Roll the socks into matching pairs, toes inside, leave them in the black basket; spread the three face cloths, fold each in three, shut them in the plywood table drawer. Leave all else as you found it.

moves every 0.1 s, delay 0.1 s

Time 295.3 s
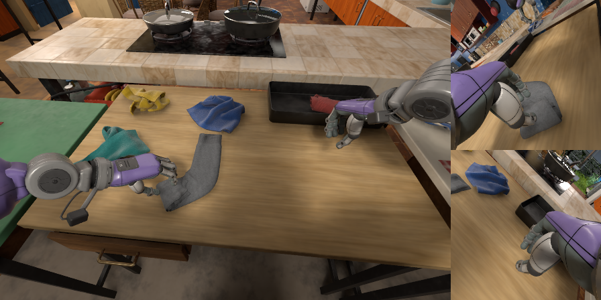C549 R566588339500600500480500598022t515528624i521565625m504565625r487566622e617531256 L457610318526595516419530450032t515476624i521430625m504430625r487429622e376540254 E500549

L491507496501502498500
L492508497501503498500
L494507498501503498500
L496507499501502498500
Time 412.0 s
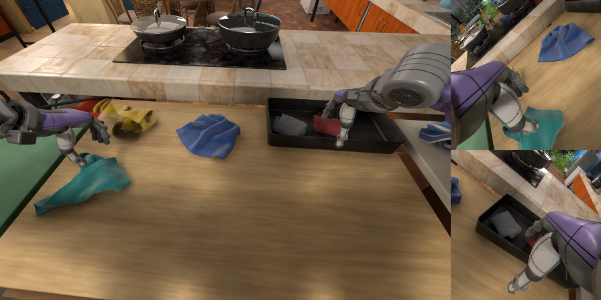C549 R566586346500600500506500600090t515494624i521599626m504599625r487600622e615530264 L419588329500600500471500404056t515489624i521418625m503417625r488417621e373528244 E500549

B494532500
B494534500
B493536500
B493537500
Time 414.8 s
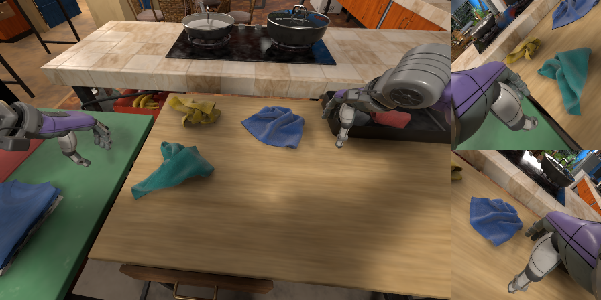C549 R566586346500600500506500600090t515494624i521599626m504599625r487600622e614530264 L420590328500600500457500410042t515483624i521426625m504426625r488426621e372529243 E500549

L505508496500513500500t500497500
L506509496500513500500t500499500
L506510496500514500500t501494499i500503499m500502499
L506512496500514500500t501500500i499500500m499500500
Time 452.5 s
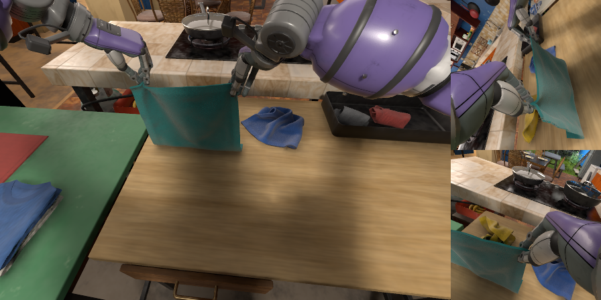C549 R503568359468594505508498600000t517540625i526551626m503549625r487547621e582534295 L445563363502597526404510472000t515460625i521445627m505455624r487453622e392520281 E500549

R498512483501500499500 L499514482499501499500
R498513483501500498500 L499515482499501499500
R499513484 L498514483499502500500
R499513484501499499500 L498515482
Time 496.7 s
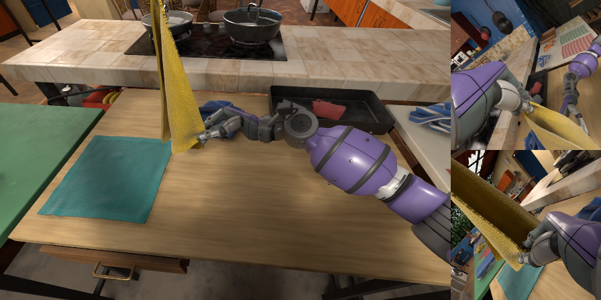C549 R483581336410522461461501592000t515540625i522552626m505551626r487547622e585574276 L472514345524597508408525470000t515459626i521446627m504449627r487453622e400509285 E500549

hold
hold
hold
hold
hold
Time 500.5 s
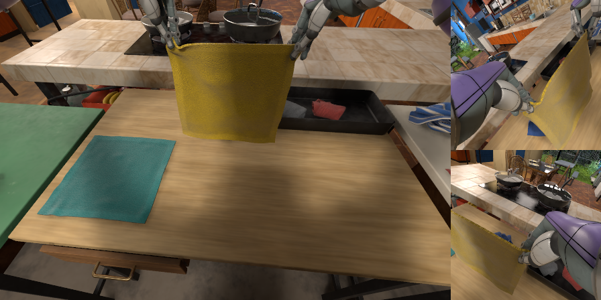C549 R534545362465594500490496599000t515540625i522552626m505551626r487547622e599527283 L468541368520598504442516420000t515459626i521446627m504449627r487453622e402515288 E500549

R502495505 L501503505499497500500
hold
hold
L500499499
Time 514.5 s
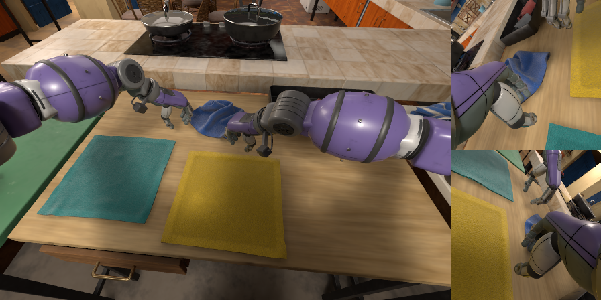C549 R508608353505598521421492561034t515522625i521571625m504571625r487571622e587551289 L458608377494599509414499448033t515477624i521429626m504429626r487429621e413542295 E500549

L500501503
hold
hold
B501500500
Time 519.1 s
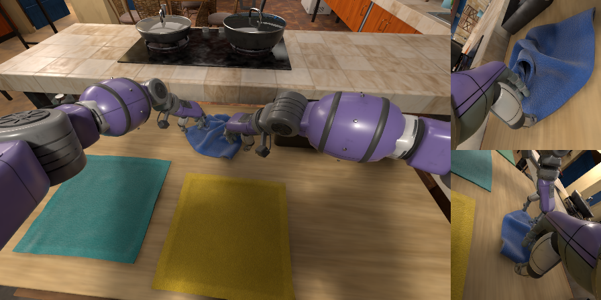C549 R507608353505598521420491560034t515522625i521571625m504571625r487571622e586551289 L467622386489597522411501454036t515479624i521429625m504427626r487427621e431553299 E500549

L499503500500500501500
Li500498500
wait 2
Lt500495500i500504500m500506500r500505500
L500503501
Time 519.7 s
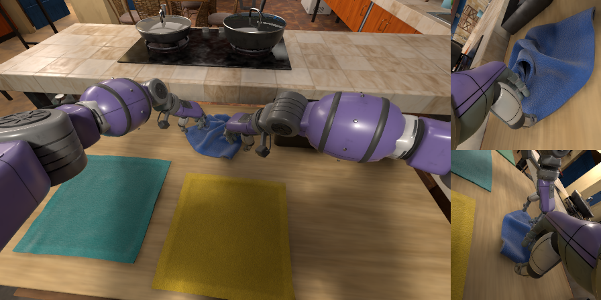C549 R507608353505598521420491560034t515522625i521571625m504571625r487571622e586551289 L467622386489597522411500454036t515479624i521428625m504427626r487427621e431553299 E500549

Lt500495500m500506499r500505500
L501503501t500496500i500504500m500506499r500505500
Lt500496500i500504500m500505500r500505500
L501503500t500496500i500504500m500504500r500505500
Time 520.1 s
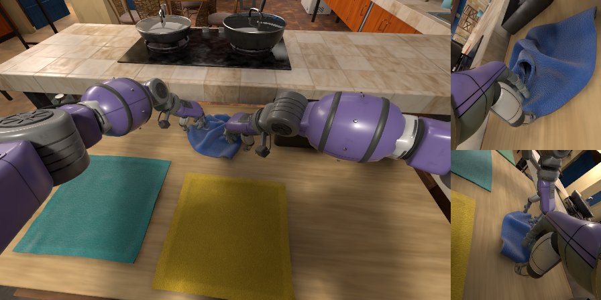C549 R507608353505598521420491560034t515522625i521571625m504571625r487571622e586551289 L467622386489597522411500454025t515473624i521432625m504435625r487433621e432553300 E500549

L500503500t500496500i500504500m500504500r500505500
L500504501t500496500i500504500m500505500r500505500
L500503501t500496500i500504500m500505500r500505500
L500503500t500496500i500504500m500505500r500505500
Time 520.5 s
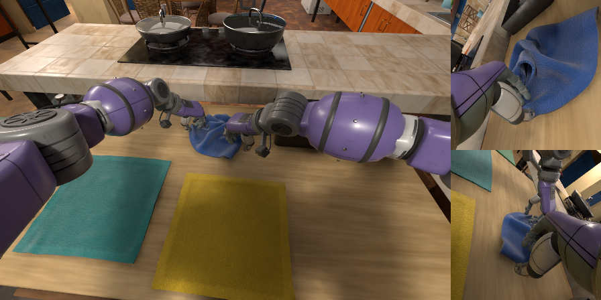C549 R507608353505598521420491560034t515522625i521571625m504571625r487571622e586551289 L468622387489597522411501454015t515468624i521436625m504441625r487440621e433553300 E500549

L500504500t500495500i500504500m500505500r500505500
L500504500t500495500i500504500m500505500r500505500
L500503500t500495500i501504500m500505500r500505500
L500504500t500494500i501505500m500506500r500505500
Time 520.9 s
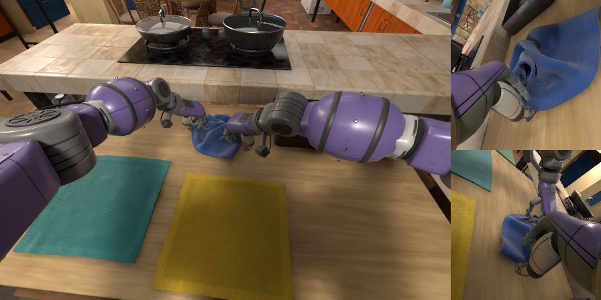C549 R507608353505598521420491560034t515522625i521571625m504571625r487571622e586551289 L469622387489597522411501454005t515464625i520440625m504447626r487447622e434553300 E500549

L500504500t500493499i500505500m500506499r500505500
Lt500495499i500506500r500504500
L499504499t501486496i500505498m501505497
Lt502478493i499510496m501508496
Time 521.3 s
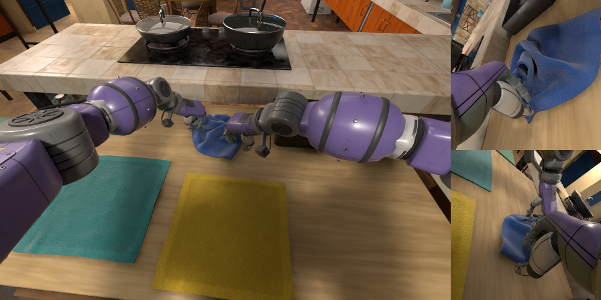C549 R507608353505598521420491560034t515522625i521571625m504571625r487571622e586551289 L469622388489597523411501454003t514465626i521444626m503449627r487453622e435553300 E500549

L499504499t503471489i499513494m501510495
hold
hold
hold
R503498499499501501500 L499497499
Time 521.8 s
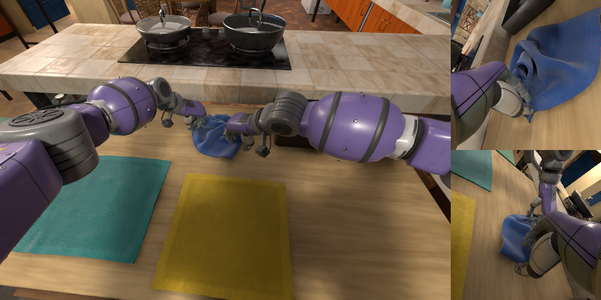C549 R507608353505598521420491560034t515522625i521571625m504571625r487571622e586551289 L469622387489597522411500454000t514462626i521445625m502448627r487453622e435553300 E500549

R506495498 L499491498500500499500
R507492498499501502500 L500486498
R507492498498502502500 L500483498501501499500
R508493498497502502500 L501481498501501498500
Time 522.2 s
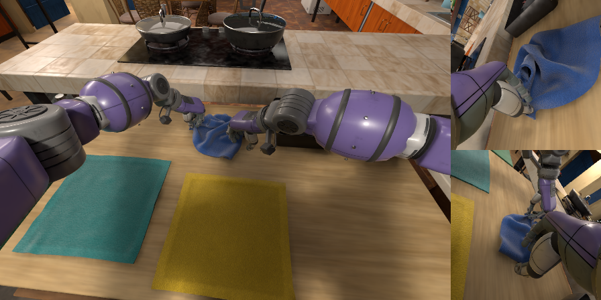C549 R510606352503598520422490562034t515522625i521571625m504571625r487571622e589550288 L469618387490597523411501454000t515460625i521445625m502448627r487453622e431551300 E500549

R508492497497502502500 L501480498
R509491497498502503500 L501478498500500498500
R509492497497502503500 L502478497500501498500
R509492496496503503500 L502477498500501498500
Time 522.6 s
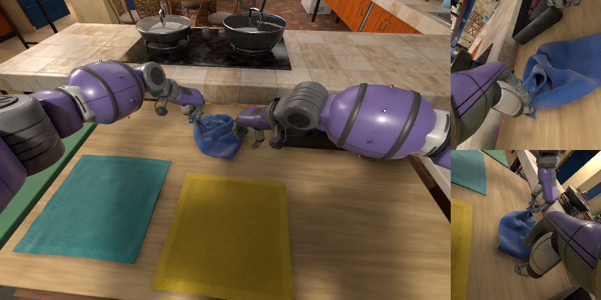C549 R513603351500599516424490564034t515522625i521571625m504571625r487571622e592548286 L469609386493597524411504455000t515460625i521445625m502449627r487453622e425547299 E500549

R509492496496504504500 L503477498500501498500e491486498
R510492496495505504500 L503475498501500498500
R510493496495504504500 L504476497500500498500
R506496497497502503500 L503485498
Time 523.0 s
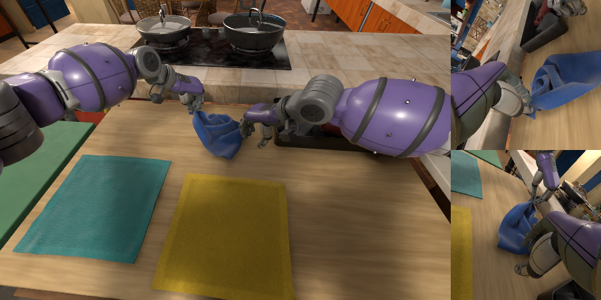C549 R517599349495599509429490570034t515522625i521571625m504571625r487571622e596546283 L471598385495597525411507456000t515460625i521445625m502449627r487453622e420542299 E500549

hold
hold
hold
hold
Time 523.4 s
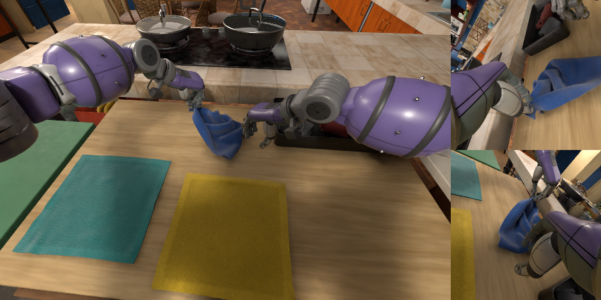C549 R518598348493600508430490570034t515522625i521571625m504571625r487571622e597546282 L472595384496597524410507456000t515460625i521445625m502449627r487453622e420540299 E500549

hold
hold
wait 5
R501500500499501500500 L500498500
R505497498497502502500t500496500i500504500m500505500r500504500 L502488499501500499500
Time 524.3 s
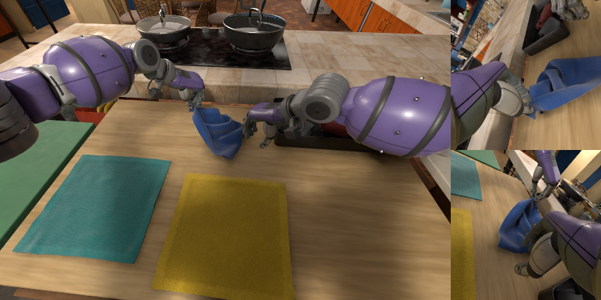C549 R518598348494600508430490570034t515522625i521571625m504571625r487571622e597546282 L472596384496597524410507456000t515460625i521445625m502449627r487453622e420540299 E500549

R509494496496504504500 L505477498
R511492495495505504500 L506472498500501498500
R510493495494505504500m500501500 L506471498500501498500
R511493496494505505500 L506471497500500498500e497484501
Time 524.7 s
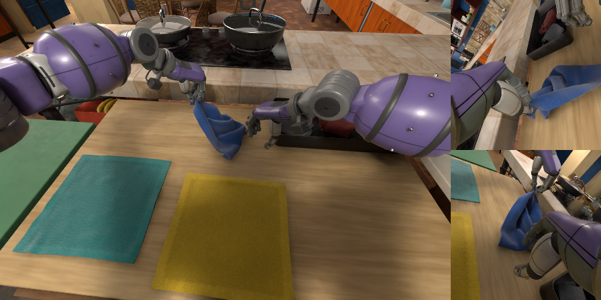C549 R521596347489599502434491575041t515519625i521575625m504575625r487575622e600545280 L473587384498597525410509457000t515460625i521445625m502449627r487453622e418536299 E500549

R510493495494505506500 L506470497500500498500e496483498
R510493496494505505500 L505471496500501498500e497486499
R510493496494505505500 L504469497500501498500e497487498
R510493497494505506500 L502470496500501498500e496487497
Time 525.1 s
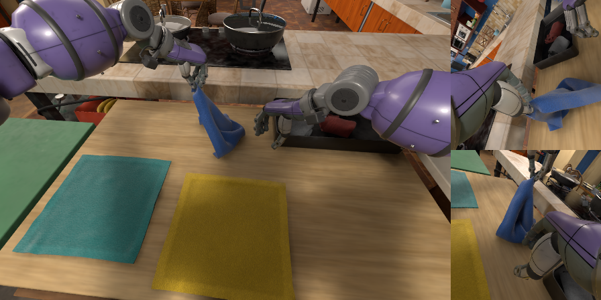C549 R525593344482598495440493580042t515519625i521575625m504576625r487575622e603544277 L476574382501597525410512457000t515460625i521445625m502449627r487453622e417530298 E500549

R509492498494505507500 L501468495500501497500
R509492498494504507500 L499468495
R509494497494504507500 L499470494499501498500
R509493498495504507500 L500468494499502498500
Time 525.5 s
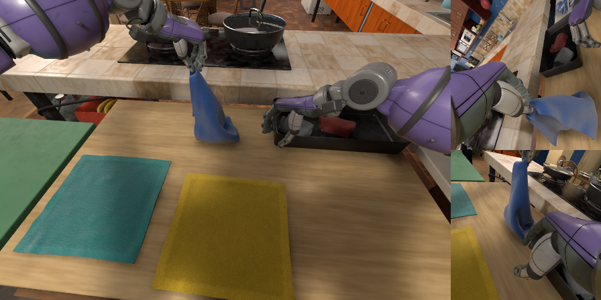C549 R529590343471595487447495585042t515519625i521575625m504576625r487575622e606543273 L477561380504597525410515458000t515460625i521445625m502449627r487453622e415524297 E500549

R509493499495504507500 L500469493499502499500
R509494498495504507500 L500469492499501499500e499485498
R508494498495504507500 L500469492498501498500e499483496
R506494499495503508500 L500471491498501498500
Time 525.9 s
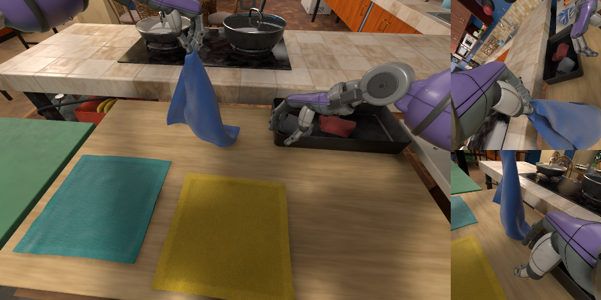C549 R533586342460590482453497588042t515519625i521575625m504576625r487575622e609543270 L477547377507597524410517460000t515460625i521445625m502449627r487453622e414518296 E500549

R506494500495504507500 L500472490499501498500
R505496499494504507500 L499476490499501498500
R504495499495504507500 L499475489499502498500
R503496500496504507500 L500478488499502498500
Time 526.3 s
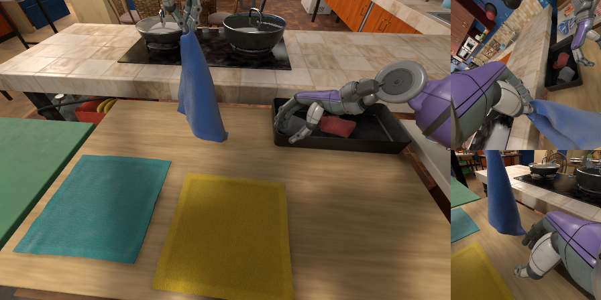C549 R535584341449583478458499591042t515519625i521575625m504576625r487575622e610543267 L477535373511597522410519461000t515460625i521445625m502449627r487453622e413513295 E500549

R502496500497504507500 L500480488499502498500
R501497500497504507500 L498482486498503498500
R501497500497504506500 L496483485497503498500
R501497500498504506500 L495485484498503498500
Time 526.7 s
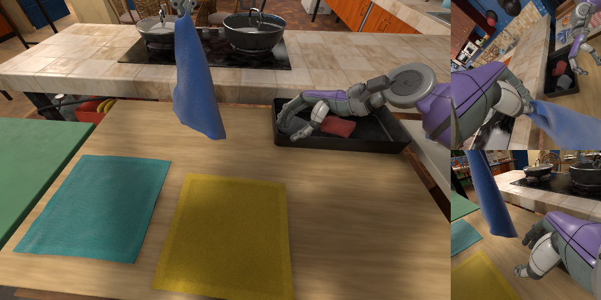C549 R535582341439576477464500593042t515519625i521575625m504576625r487575622e611544265 L476526367514597520409521464000t515460625i521444625m502449627r487453622e411510293 E500549

R500497500498504506500 L495486482498503498500e490494492
R500498499498503506500 L495488482498502498500e489494491
R501498500498503506500 L495488483498502498500
R501498499498503505500 L495491483498503498500
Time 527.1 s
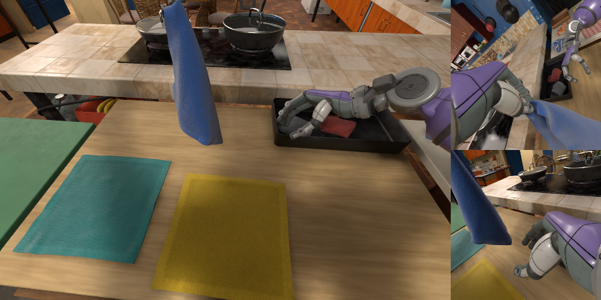C549 R535580341432570478469500595042t515519625i521575625m504576625r487575622e612545263 L474519359518597516408522467000t515460625i521444625m502449627r487453622e407508290 E500549

R501497500499503505500 L495490484498503498500
R500498500499503504500 L495492485498502499500
R500499500498502504500 L496493487498501499500
L498496492499501499500
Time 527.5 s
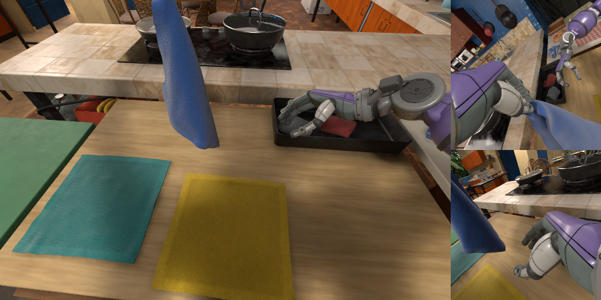C549 R535579341426564480474500596042t515519625i521575625m504576625r487575622e613545262 L472515352521597513408524470000t515460625i521444625m502449627r487453622e403508287 E500549

hold
hold
hold
hold
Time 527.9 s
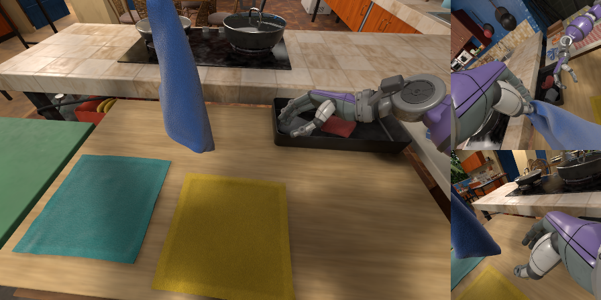C549 R535579341424562480474500597042t515519625i521575625m504576625r487575622e613546261 L472514350522597512408524471000t515460625i521444625m502449627r487453622e402508286 E500549

hold
R500500500500501500500
hold
hold
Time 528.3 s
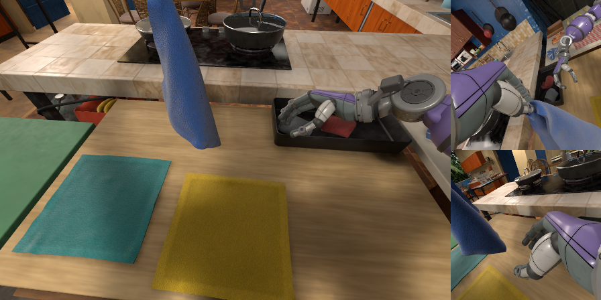C549 R535579341424562480475500597042t515519625i521575625m504576625r487575622e613546261 L472514350522597512408524471000t515460625i521444625m502449627r487453622e402508286 E500549

hold
hold
hold
hold
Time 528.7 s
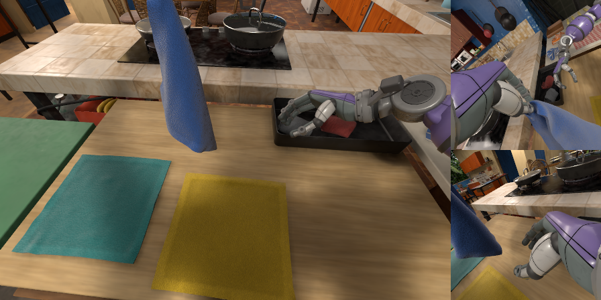C549 R535579341424562480475500597042t515519625i521575625m504576625r487575622e613546261 L472514350522597512408524471000t515460625i521444625m502449627r487453622e402508286 E500549

hold
hold
hold
hold
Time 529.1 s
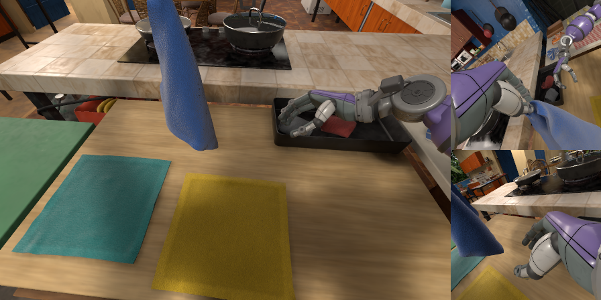C549 R535579341424562480475500597042t515519625i521575625m504576625r487575622e613546261 L472514350521597512408524471000t515460625i521444625m502449627r487453622e402508286 E500549

hold
hold
hold
hold
